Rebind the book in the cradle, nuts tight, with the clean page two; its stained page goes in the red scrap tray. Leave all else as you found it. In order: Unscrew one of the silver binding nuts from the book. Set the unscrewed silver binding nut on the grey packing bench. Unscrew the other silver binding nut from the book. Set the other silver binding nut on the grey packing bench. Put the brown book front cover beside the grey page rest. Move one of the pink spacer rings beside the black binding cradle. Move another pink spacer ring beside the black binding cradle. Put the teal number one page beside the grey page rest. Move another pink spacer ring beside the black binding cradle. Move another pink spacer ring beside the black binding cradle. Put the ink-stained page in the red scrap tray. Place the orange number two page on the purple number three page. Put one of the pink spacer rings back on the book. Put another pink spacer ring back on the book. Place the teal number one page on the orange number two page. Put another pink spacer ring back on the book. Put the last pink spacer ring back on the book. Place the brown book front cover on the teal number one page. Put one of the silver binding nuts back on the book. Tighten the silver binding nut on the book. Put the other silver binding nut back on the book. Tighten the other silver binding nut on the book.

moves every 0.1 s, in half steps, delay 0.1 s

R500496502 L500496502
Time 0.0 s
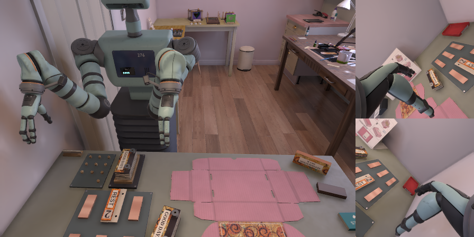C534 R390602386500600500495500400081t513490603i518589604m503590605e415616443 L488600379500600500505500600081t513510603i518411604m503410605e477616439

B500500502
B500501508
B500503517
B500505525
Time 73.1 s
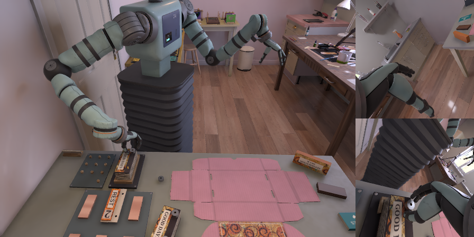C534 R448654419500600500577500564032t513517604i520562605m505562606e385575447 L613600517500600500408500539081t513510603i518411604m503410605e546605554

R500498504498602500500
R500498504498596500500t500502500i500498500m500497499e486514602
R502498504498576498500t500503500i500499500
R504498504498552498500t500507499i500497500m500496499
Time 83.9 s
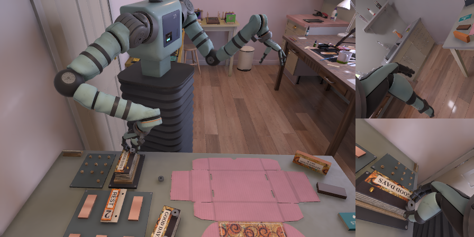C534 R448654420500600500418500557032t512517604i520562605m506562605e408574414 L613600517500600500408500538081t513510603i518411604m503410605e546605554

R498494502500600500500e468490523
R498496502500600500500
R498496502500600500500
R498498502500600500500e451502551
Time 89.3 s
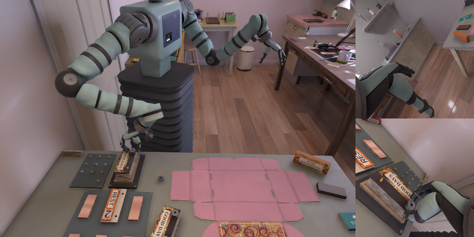C534 R448654420500600500402500522032t513517604i520561605m505562605e410575413 L613600517500600500408500539081t513510603i518411604m503410605e546605554

R500494500500600500500e484488508
R500494502500602500500
R498494502500600500500
R498496502500600500500e459494531
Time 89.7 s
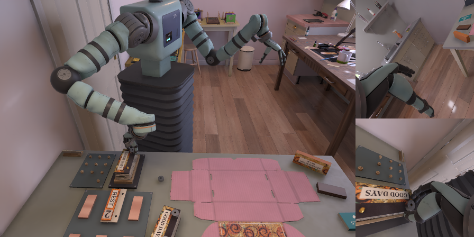C534 R448654420500600500445500584032t513517604i520561605m505562605e405571416 L613600517500600500408500539081t513510603i518411604m503410605e545605555

R498496502500600500500
R498496502500600500500
R498498502498600498500
R498498502498600498500e447508573
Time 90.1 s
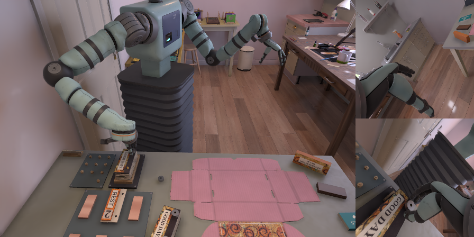C534 R448654419500600500520500598032t513517604i520561605m505562605e394571426 L613600517500600500408500539081t513510603i518411604m503410605e546605554

R498498502500600500500
R498498504500600500500
R500498504498600500500
R500498504498600500500
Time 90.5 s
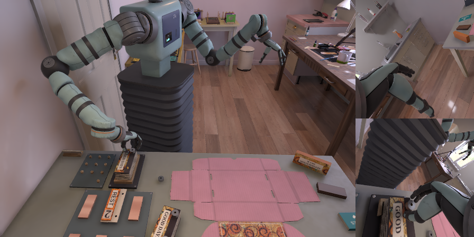C534 R448654419499600500583500556032t513517604i520561605m505562605e384572444 L613600517500600500408500539081t513510603i518411604m503410605e546605554

R500498504498602498500
R500498504498596498500t500503500i500498500m500497500e480510598
R502498506498576500500t500504500i500499500m500498500
R502498506498552500500t500508499i500497500m500496499
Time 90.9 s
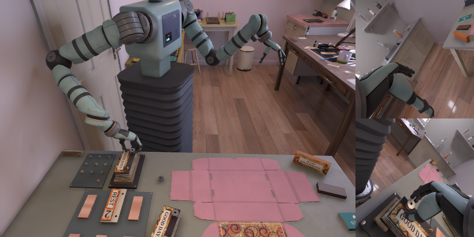C534 R447654419499600500599501490029t513519604i520560605m505560605e380573463 L613600517500600500408500538081t513510603i518411604m503410605e545605555

R502500504500528498500t500504500i500496500m500496500
R502504502t500504500i500491500m500495500
Rt500503500i500496500m500496500
R502500500498496502500t500503500i500495500m500495500
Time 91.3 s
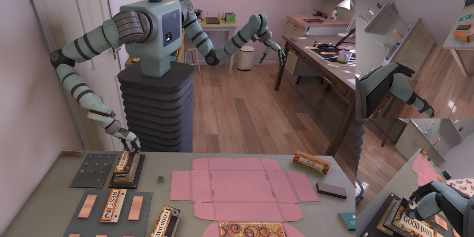C534 R448654420500600500597500477019t513524604i520555605m505555605e380574467 L613600517500600500408500538081t513510603i518411604m503410605e545605555

R500498502498480500500t500500499i500499500m500499500
R500496502500458500500t500504499i500497499m500498499e501488454
R500498500500432502500t500509497i499495498m500497498
R502498500500410500500t500509498
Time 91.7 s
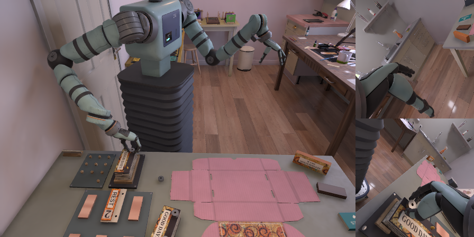C534 R448655420500600499600500508017t513524604i520554605m505554605e381572458 L613600518500600500408500538081t513510603i518411604m503410605e545605555

R502496500502400500500t500509498i499495499m500496499e526498408
R502496500502396500500t500510498i499495499m500495499
R502496500500396500500t500511497i499494498m500494498
R502496502500398502500
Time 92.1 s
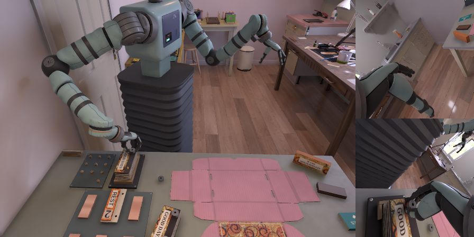C534 R448655419501600500566500575016t513525604i520553605m505554605e387572438 L613600517500600500408500539081t513510603i518411604m503410605e546605554

R502496502500398502500
R502496502500396500500t500511497
R500496502500396502500
R500496502500398502500
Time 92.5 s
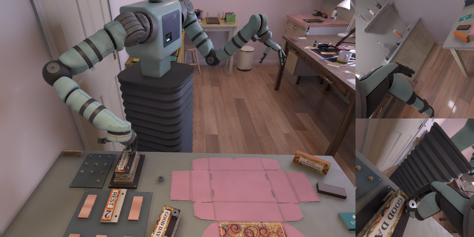C534 R448655420500600500494500600015t513525604i520553605m505554605e398571422 L613600517500600500408500538081t513510603i518411604m503410605e546605554

R500496502500398500500e549506457
R500496504500398500500
R500496504498398502500
R500496504498398502500e530514483
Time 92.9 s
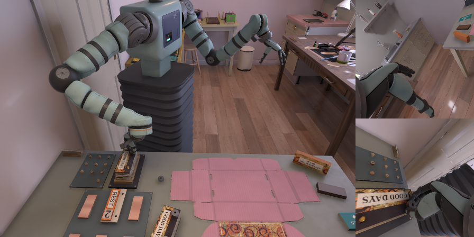C534 R448654420500600500426500567015t513525604i520553605m505554605e408572414 L613600517500600500408500538081t513510603i518411604m503410605e546605555

R500496504500398500500
R500496504500402500500
R500496504500422500500e504512502
R498496504500446500500t500509497i500496499m500496498
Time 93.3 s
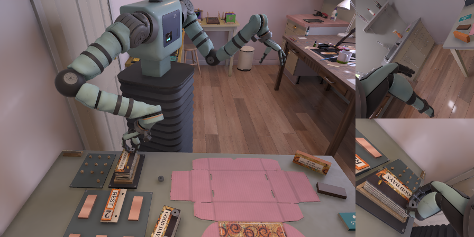C534 R448654420500600500400500503015t513525604i520553605m505554605e411575413 L613600517500600500408500538081t513510603i518411604m503410605e545605555

R498498504498472500500t500503500i500499500m500499500
Rt500499500i500501500m500501500
R500496502t500498500i500501500m500501500
Rt500498500i500502500m500502500
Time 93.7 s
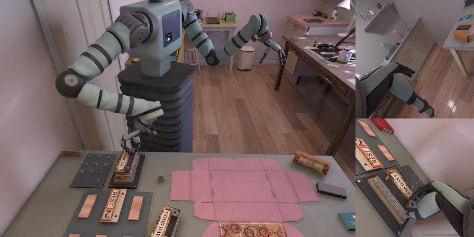C534 R448654420500600500400500491019t513523604i520554605m505555605e411575413 L613600517500600500408500538081t513510603i518411604m503410605e546605554

Rt500498500i500502500m500502500
Rt500495500i500506500m500506500
Rt500495500
hold
Ri500502500
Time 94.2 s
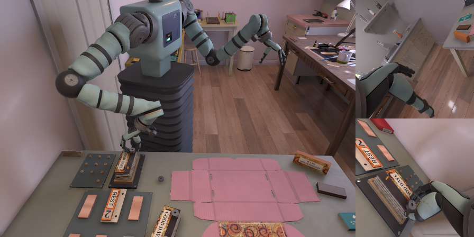C534 R448654420500600500400500491029t513519604i520560605m505561605e411575413 L613600517500600500408500538081t513510603i518411604m503410605e546605554

hold
Rt500499500i500501500
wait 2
R500496504500520500500
R500496504502542500500
R500496502502568498500e496492500
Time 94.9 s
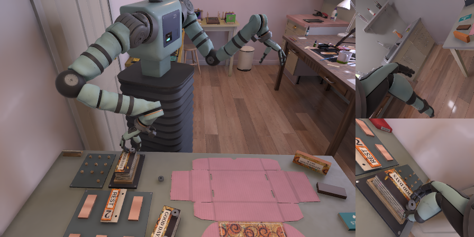C534 R448654420500600500400500502032t513517604i520562605m505562605e411574412 L613600517500600500408500538081t513510603i518411604m503410605e546605554

R498496502500592500500
R498494502500600500500e482486508
R500494502500600500500
R500494502500600500500
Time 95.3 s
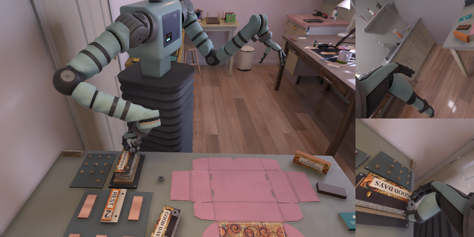C534 R448654420500600500423500564032t513517604i520562605m505562605e407571414 L613600517500600500408500539081t513510603i518411604m503410605e545605554

R498496502500602500500e457494533
R498496502500600500500
R498498502500600500500
R498498502500600500500
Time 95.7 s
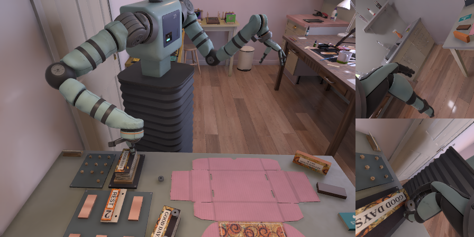C534 R448653420500600501490499600032t513517604i520562605m505562605e398570422 L613600517500600500408500538081t513510603i518411604m503410605e546605554

R498498502498600500500
R498498502498600500500e447508581
R498498504500600498500
R498498504500600498500
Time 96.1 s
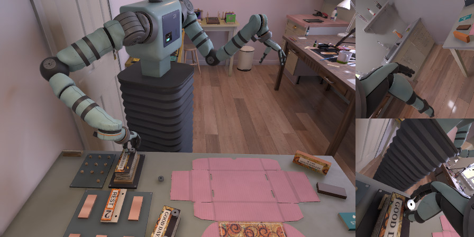C534 R448654419500600501563500578032t513517604i520562605m505562605e387571439 L613600517500600500408500539081t513510603i518411604m503410605e546605555

R500498504498600500500
R500498504498600500500
R500498504498598500500t500502500i500498500m500497500
R502496504498578500500t500503500i500499500m500498500
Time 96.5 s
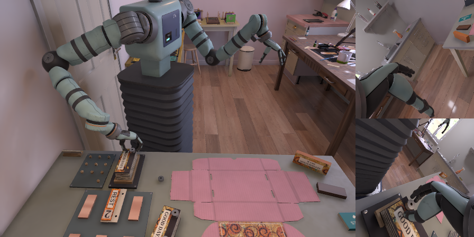C534 R447654419500600501599500511032t513517604i520562605m505562605e380571458 L613600517500600500408500538081t513510603i518411604m503410605e545605555

R504496506498552498500t500507499i499497500m500496499
R504500504500526498500t500504500i500496500m500496500
R502504502t500504500i500491500m500495500
Ri500496500m500496500
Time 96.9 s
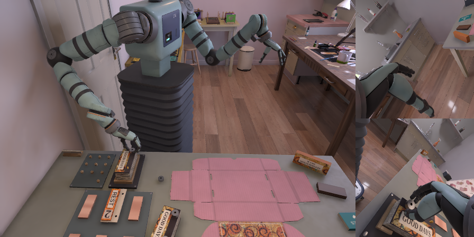C534 R448654420501600501597500477022t513522604i520558605m505557605e379572464 L613600517500600500408500538081t513510603i518411604m503410605e545605555

R502500502498496500500t500503500m500495500
R502498502498480500500i500502500m500496500e500496482
R500498502500460500500t499500500i500498500m500499500
R500498502500432502500t500505498i500495499m500498498e509492436
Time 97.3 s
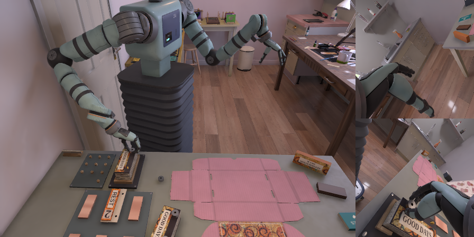C534 R448654420501600500599499488018t513524604i520556605m505554606e380571460 L613600517500600500408500538081t513510603i518411604m503410605e545605554

R500498502500408502500t500508498i499494499m500496498
R502496500500398500500i499496499
R502496500500398500500t500509498i499496499m500495498
R502496502500398500500t500510497
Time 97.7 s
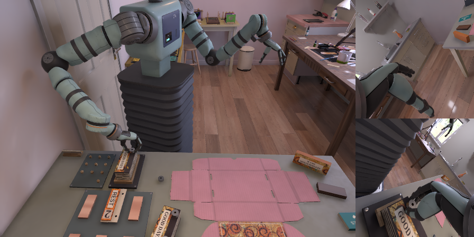C534 R448654420500600500585500553016t513525604i520554605m505554605e385570442 L613600517500600500408500539081t513510603i518411604m503410605e545605554

R502496502500398500500t500511497i499495499m500494498
R502496502500398502500
R502496502500398502500t500512496i499494498m500493497
R500496502500396502500
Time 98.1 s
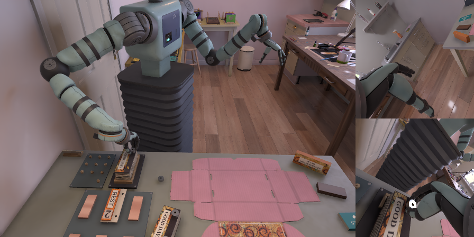C534 R448654420501600500524500597016t513525604i520553605m505553605e396570424 L613600517500600500408500538081t513510603i518411604m503410605e546605554

R500496502500398502500e553504447
R500496504498398502500
R500496504498398500500
R500496504500398500500e538512475
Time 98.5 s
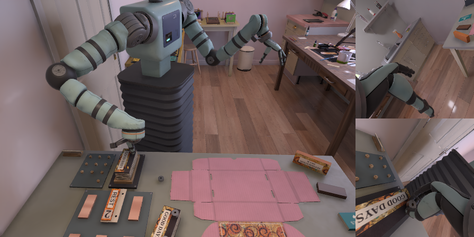C534 R448654420500600500448500586015t513525604i520553605m505553605e406570414 L613600517500600500408500538081t513510603i518411604m503410605e546605554

R500496504500398500500
R500496504498398500500
R500496504498402500500e512516498
R500496504498422500500
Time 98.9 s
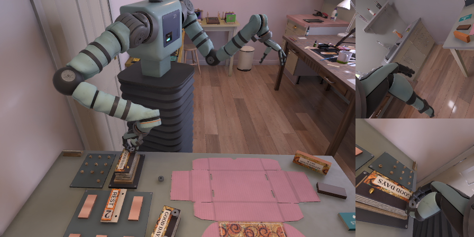C534 R448654420500600500403500525015t513525604i520553605m505553605e411573412 L613600517500600500408500538081t513510603i518411604m503410605e546605555

R500496504500446500500t500509498i500496499m500495498
R500496504500472500500t500503500i500499500m500498500
Rt500499500i500501500m500501500
Rt500499500m500501500
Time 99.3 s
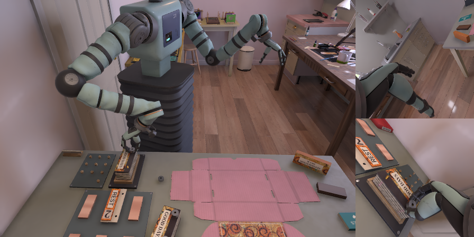C534 R448654420500600500400500490017t514524604i520553605m505554605e411574412 L613600517500600500408500538081t513510603i518411604m503410605e545605555

Rt500498500i500502500m500502500
Rt500498500i500502500m500502500
Rt500494500i500506500m500506500
Rt499494500i500506500
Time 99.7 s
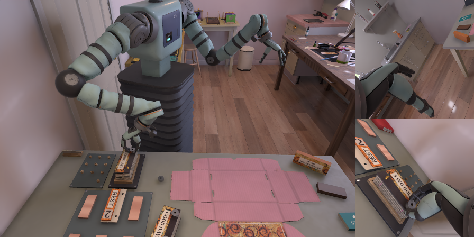C534 R448654420500600500400500491021t514522604i520556605m505556605e411574412 L613600517500600500408500539081t513510603i518411604m503410605e545605555

Rt499496500
Rm500502500
hold
hold
hold
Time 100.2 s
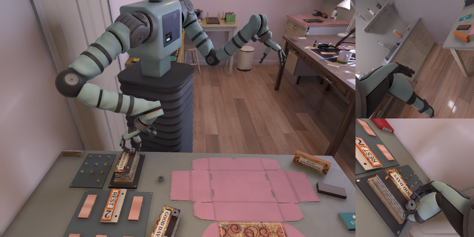C534 R448654420500600500400500491032t513517604i520561605m506561605e411574412 L613600517500600500408500539081t513510603i518411604m503410605e545605555

R498496502500520500500
R498496502498542500500e498498500
R500496502500568500500
R500496500500590498500
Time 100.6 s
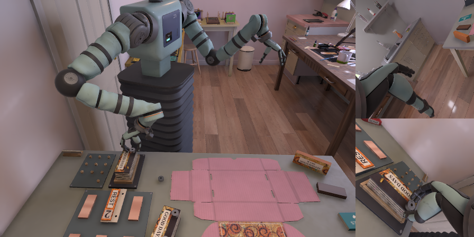C534 R448654420500600500402500521032t513517604i520561605m506561605e411573412 L613600517500600500408500538081t513510603i518411604m503410605e546605554

R500494500500600500500e482486508
R500494502500602500500
R498496502500602500500
R498496502500600500500
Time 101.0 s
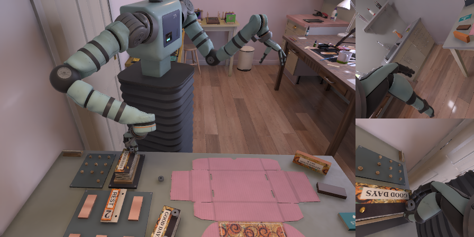C534 R448654420500600500445500584032t513517604i520561605m506561605e406570415 L613600517500600500408500539081t513510603i518411604m503410605e545605555

R498496502500600498500e451494541
R498496502500600498500
R498498502500600500500
R498498502500600500500
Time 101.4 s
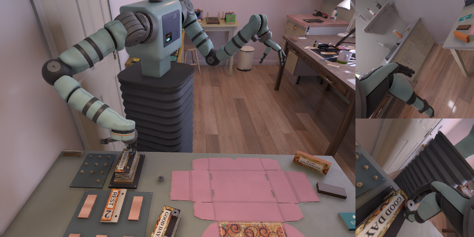C534 R448653419500600500520500598032t513517604i520561605m506561605e395569425 L613600517500600500408500539081t513510603i518411604m503410605e546605555

R498498502500600500500e445508581
R498498504500600500500
R498498504498600500500
R500498504498600500500
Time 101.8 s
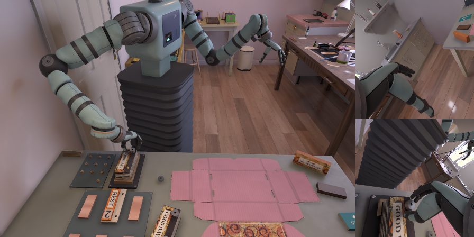C534 R448653419499600500583500556032t513517604i520561605m506561605e384570442 L613600517500600500408500539081t513510603i518411604m503410605e546605555

R500498506498600498500
R500498506498596498500t500502500i500498500m500498500
R502498504498578498500t500504500
R504498504500554498500t500502500m500498500
